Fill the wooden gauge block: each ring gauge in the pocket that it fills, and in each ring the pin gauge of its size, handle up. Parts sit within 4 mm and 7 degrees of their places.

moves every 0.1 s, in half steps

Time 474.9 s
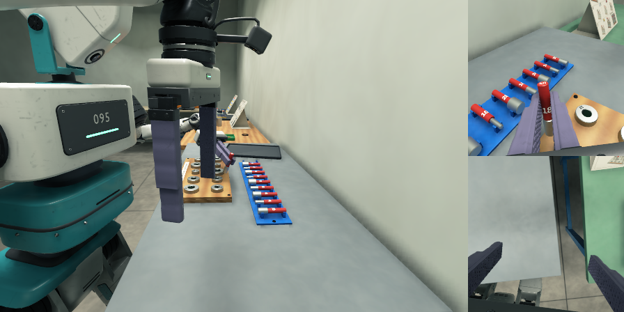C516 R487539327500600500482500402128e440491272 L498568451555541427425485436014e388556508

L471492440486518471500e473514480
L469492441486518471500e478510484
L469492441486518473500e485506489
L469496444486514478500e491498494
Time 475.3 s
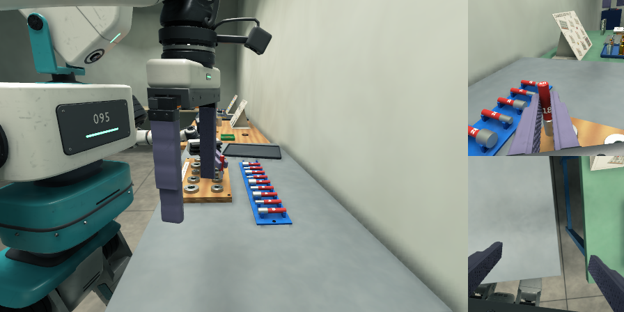C516 R487539327500600500482500402128e440491272 L491566437551520416415496448014e383559504

L480512462492508486500e494492502
L491524484498504494500e501492504
L498518497e504494505
Le502496503
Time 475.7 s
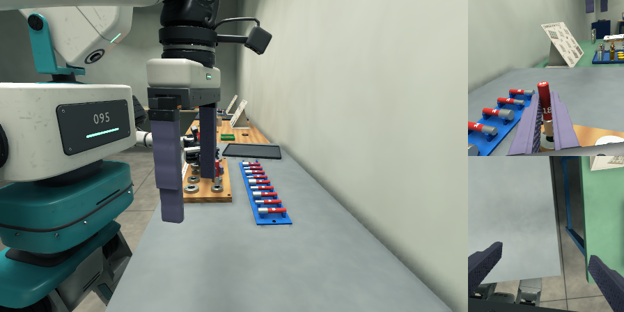C516 R487539327500600500482500402128e440491272 L489569432549514414413500451014e382557504

L500502500
hold
hold
L500502497e502496503
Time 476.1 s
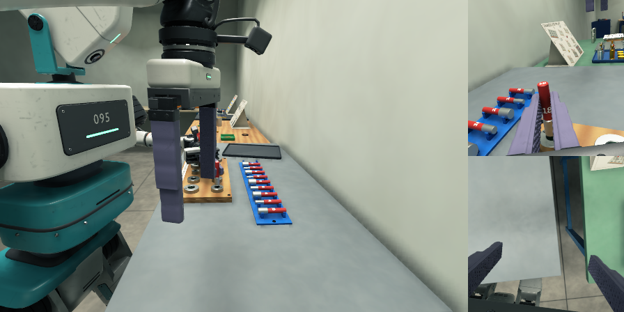C516 R487539327500600500482500402128e440491272 L489570432549514414413500451014e382557505

L501506494e505492506
L499508496e505490506
L500510500e502490506
L500512500e505490506
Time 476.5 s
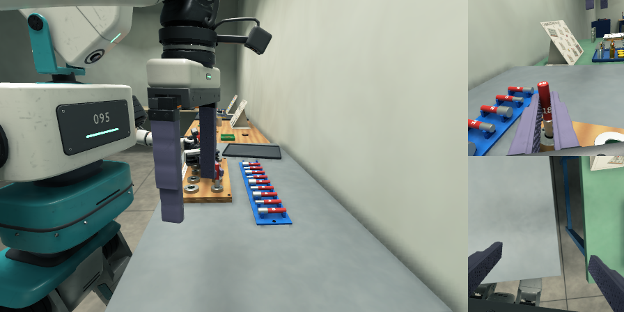C516 R487539327500600500482500402128e440491272 L489572432548514414413500451014e383555506

L500512500e505490506
L500510500e505490506
L500510500e505492506
L500512500e502498503
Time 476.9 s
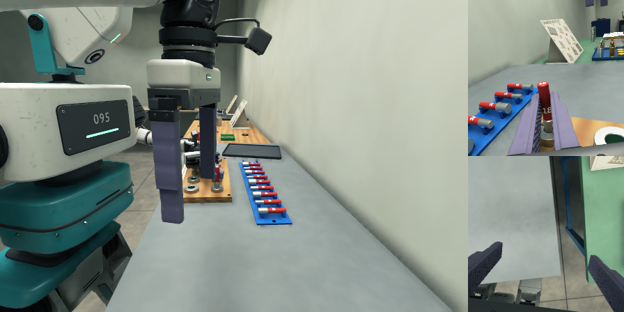C516 R487539327500600500482500402128e440491272 L489574432548514414413500451014e384553507

L500512500e502502499
L500510500e502504499
L500510500e502504499
L500510500e502504499
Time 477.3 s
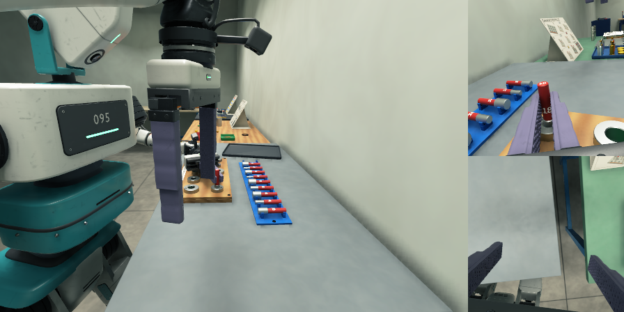C516 R487539327500600500482500402128e440492272 L489576431548514414413500451014e384554507

L500508500
L500506500
hold
hold
L500500500
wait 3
L500500500500500500517
hold
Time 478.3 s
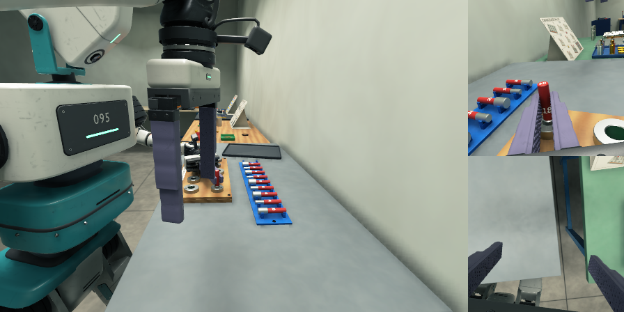C516 R487539327500600500482500402128e440491272 L489577431549514414413500451014e384554507

hold
hold
hold
hold
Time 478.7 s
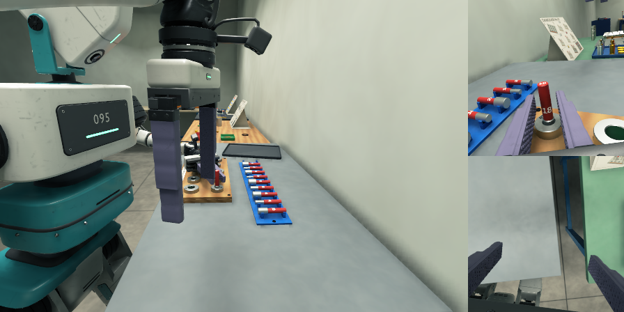C516 R487539327500600500482500402128e440491272 L489577431549514414413500451031e384554507

L500494500
L500476500503500500500
L501460502509500506500
L500458503518500511500
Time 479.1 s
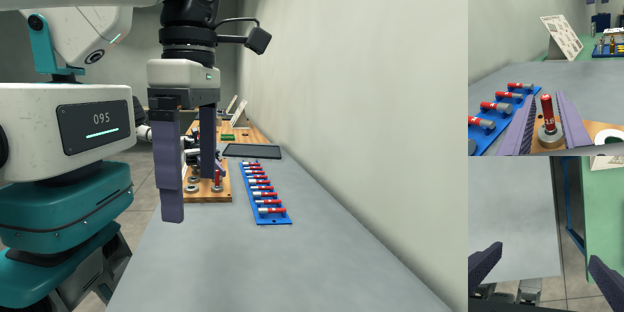C516 R487539327500600500482500402128e440491272 L489571432548520415413500451031e385550509

L501460502525498517500
L506462501524494522500
L511466502520490525500
L522474504517486527500
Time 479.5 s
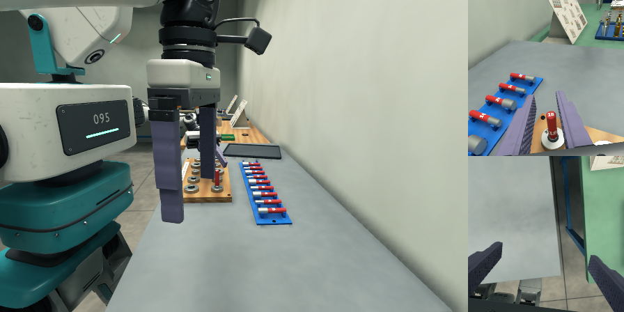C516 R487539327500600500482500402128e440491272 L490564432547543423416494446031e390531516

L532482504516482528500
L535490504514482529500e565460515
L538494505514482529500e574480513
L539498506516480528500
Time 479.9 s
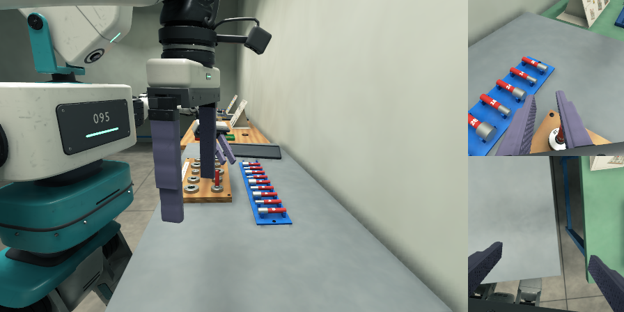C516 R487539327500600500482500402128e440491272 L498562433544562435426484434031e404522519

L537502507517480530500
L537502507515480531500
L537504507514480529500
L536506506516480528500
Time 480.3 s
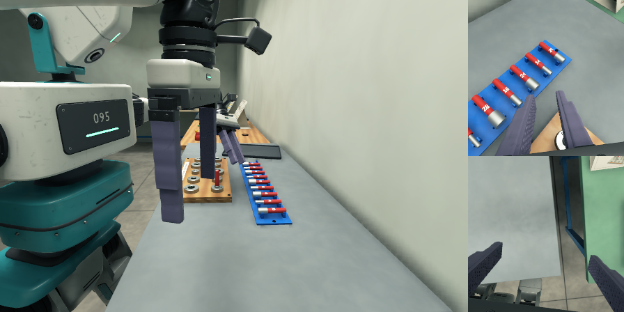C516 R487539327500600500482500402128e440491272 L506563435537578449441477422031e424521520

L535506504517480530500
L535506504517482530500
L535506507516482528500
L532508506516482528500
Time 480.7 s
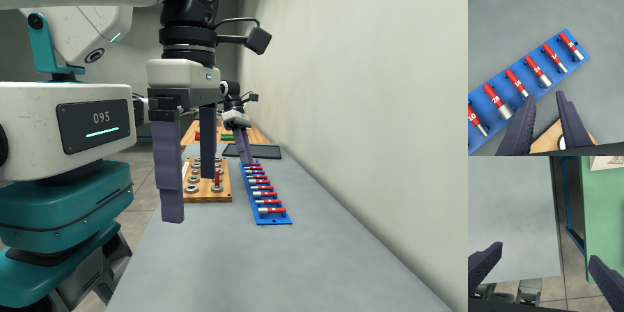C516 R487539327500600500482500402128e440491272 L514564436524590463458475413031e445523514

L532510506517482530500
L534512505517482530500
L531514505517482530500
L529514506518482529500
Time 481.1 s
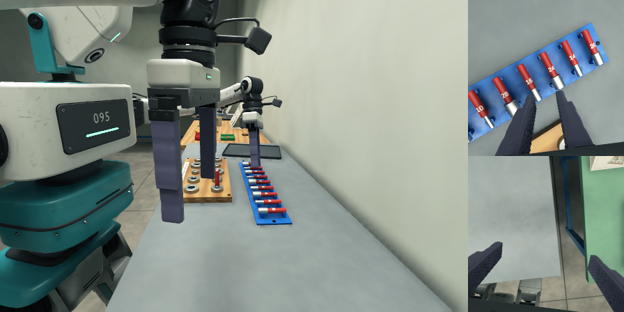C516 R487539327500600500482500402128e440491272 L521567437506597477476479405031e463523504

L528516504517482527500
L526522506516482528500
L524524505516482528500
L520528503518482529500
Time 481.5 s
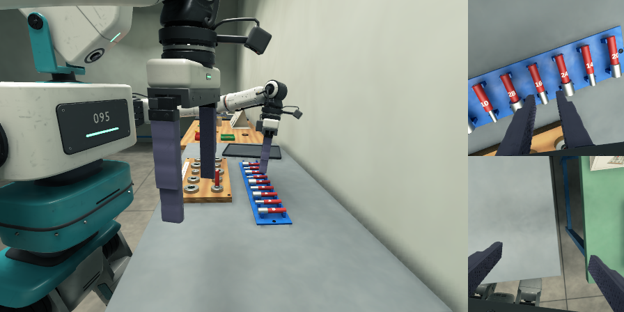C516 R487539327500600500482500402128e440491272 L526571438486598488493487401031e475522491

Re498500501 L514532502517482527500e543492439
L510536503514482527500e533488446
L505536504514486522500e528490450
L501536502511490515500e516500468
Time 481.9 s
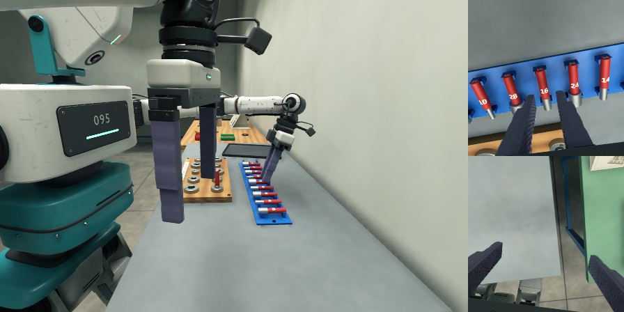C516 R487539327500600500482500402128e440491272 L528579439468595497506499400031e483520478

L500528503506494508500e507506485
L500516503e502504496
Re501510502 L500508500e500502500
hold
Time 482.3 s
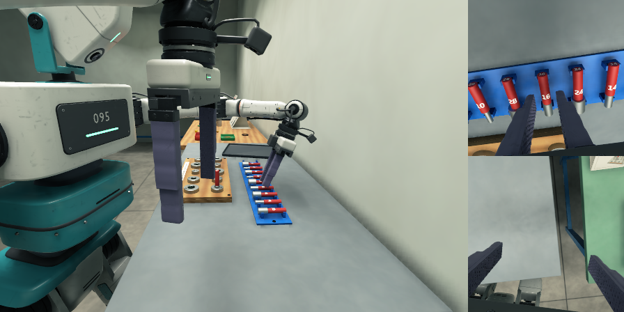C516 R487539327500600500482500402128e440491272 L528582439466594497508500400031e485521476

hold
hold
L500516500
L501534502
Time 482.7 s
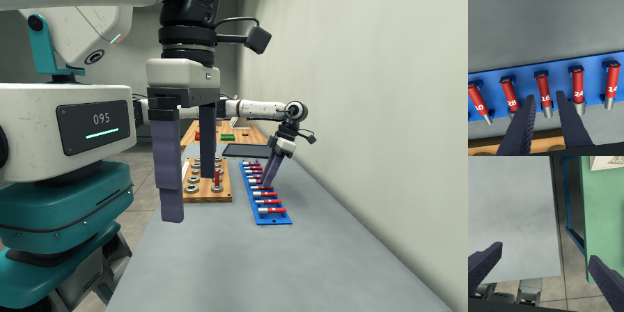C516 R487539327500600500482500402128e440491272 L528584439466594498508500400031e485521476

L501536502
L500526500
L499514498
hold
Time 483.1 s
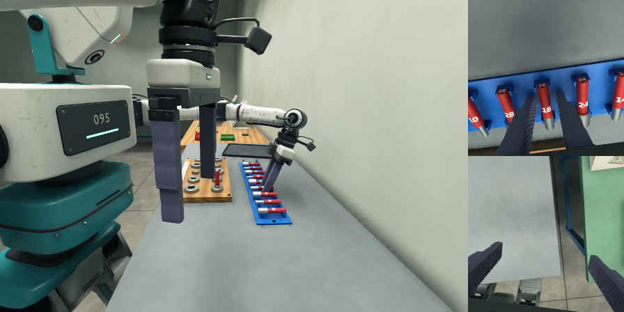C516 R487539327500600500482500402128e440491272 L528589439466594497508500400031e485524476

hold
L500500500500500500477
hold
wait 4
L500496500
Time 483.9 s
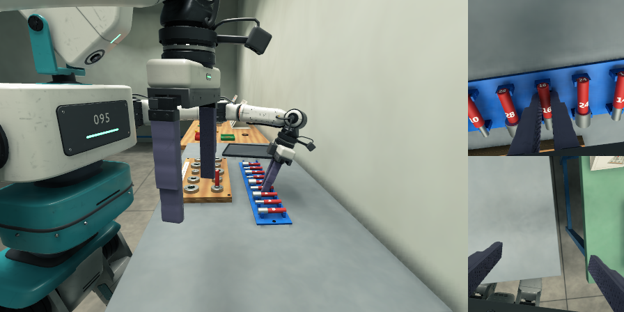C516 R487539327500600500482500402128e440491272 L528589439466594498508500400014e485524476

L500480500499500498500
L500460500496502495500
L498454501493506487500
L497458502490512480500
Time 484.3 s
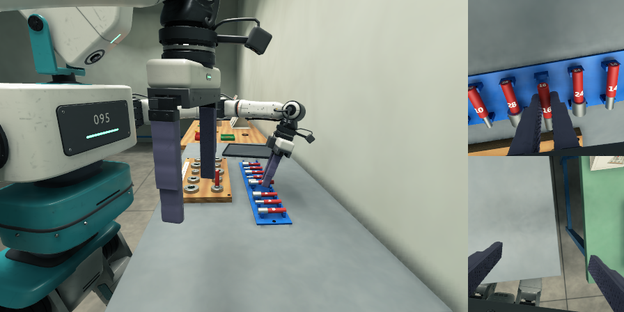C516 R487539327500600500482500402128e440491272 L528583439471595496506497400014e483521480

L492464503487516475500
L489468505486518473500
L483472507483518473500
L479476508483518473500
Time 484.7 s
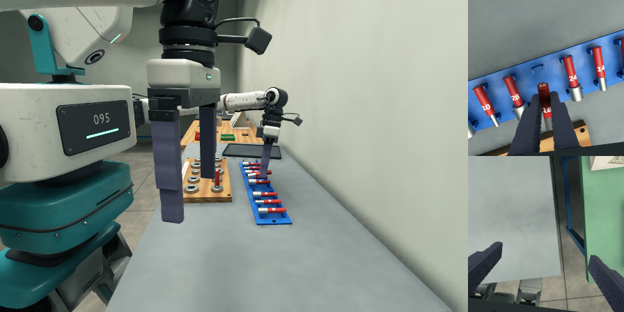C516 R487539327500600500482500402128e440492272 L526576440487599490493489401014e473519493

L474480509484518472500
L473484510484518472500
L473486510483518473500
L473490510483518473500
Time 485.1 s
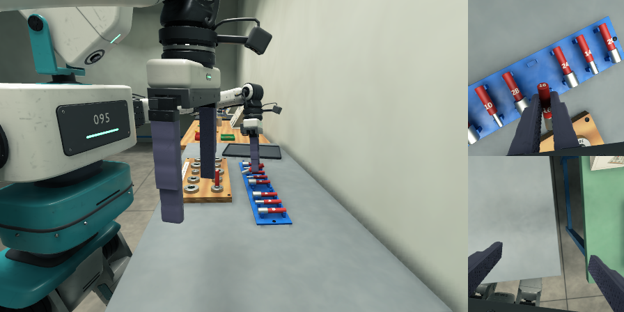C516 R487539327500600500482500402128e440492272 L520572442509597476474480406014e458521507

L470490510484518472500
L470490510484518472500
L470492510484518472500
L470494510484518472500
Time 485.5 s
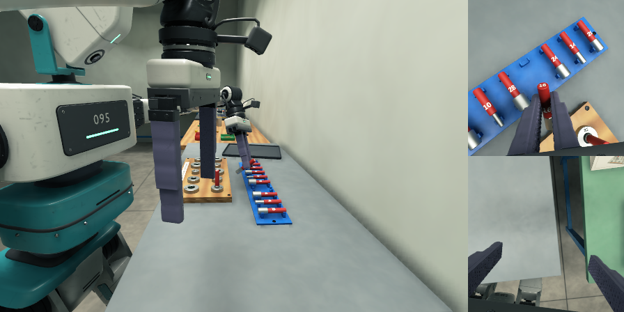C516 R487539327500600500482500402128e440492272 L513570444526589463456477413014e439523516

L468496511484518472500
L467494509484518472500
L467494509482520471500
L467494509483520470500e402506502
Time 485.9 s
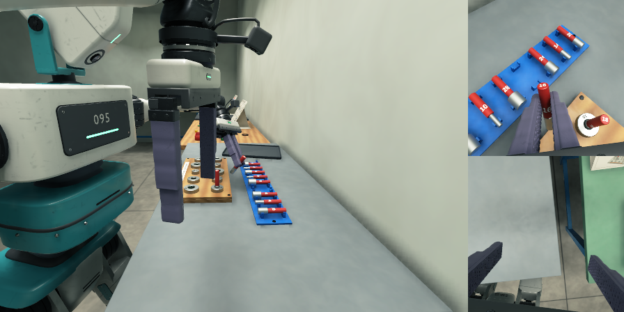C516 R487539327500600500482500402128e440492272 L506569446538576448440478423014e416522520

Re502502499 L468494511484518472500e409514494
L467492509484518472500
L465494510484518472500
L463496510486520471500
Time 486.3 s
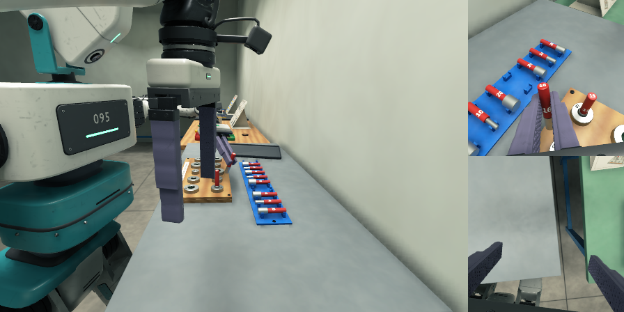C516 R487539327500600500482500402128e440492272 L499567449546560434426484434014e397526518

L465496510486520471500
L465498510484520472500
L465502510486518473500
L465508510488516477500e462552475
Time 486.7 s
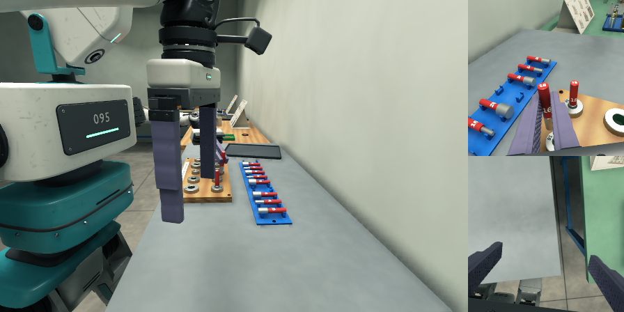C516 R487539327500600500482500402128e440492272 L491567451547541422416495446014e385536513

L473518507493510483500
L484524505496506491500
L491518501
hold
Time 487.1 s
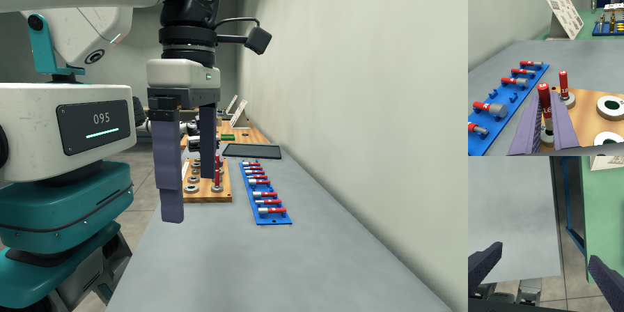C516 R487539327500600500482500402128e440492272 L487571452546534418413500451014e381542510

hold
hold
L501502502
L501506504
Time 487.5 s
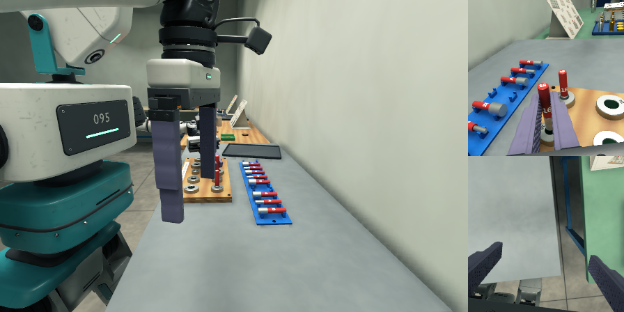C516 R487539327500600500482500402128e440492272 L487571452546534418413500451014e381542510

L501508504
L500508500
L500508500
L500508500
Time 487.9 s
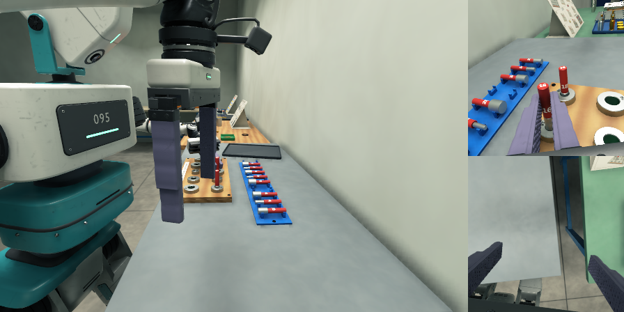C516 R487539327500600500482500402128e440492272 L487573453546534418413500451014e381542510

L500510500
L500510500
L500510500
L500510500
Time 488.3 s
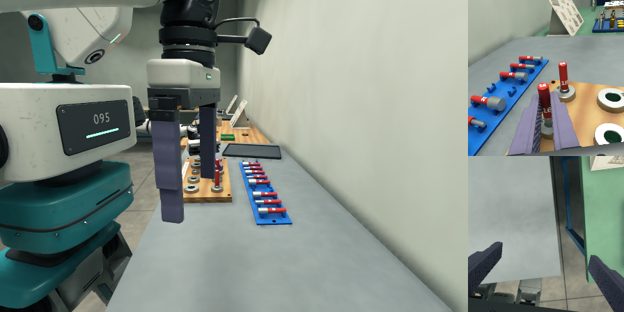C516 R487539327500600500482500402128e440492272 L487575453546534418413500451014e382543510

L500508500
L500508500
L500510500
L500510500
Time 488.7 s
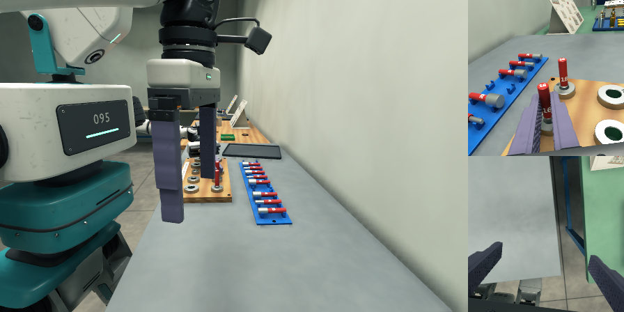C516 R487539327500600500482500402128e440492272 L487577453546534418413500451014e382543510

L500506500
L500502500
hold
hold
L500502500500500500517
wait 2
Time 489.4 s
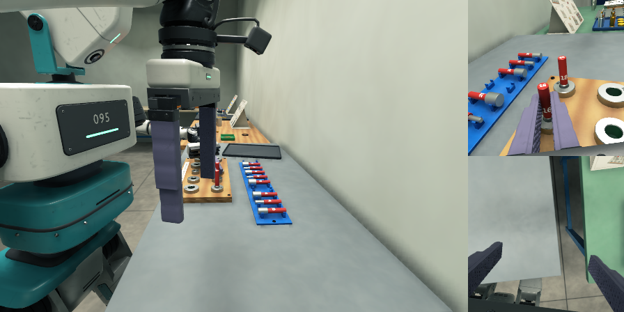C516 R487539327500600500482500402128e440492272 L487578453546534418413500451014e382543510

hold
hold
hold
L500488500
L500468500503500500500
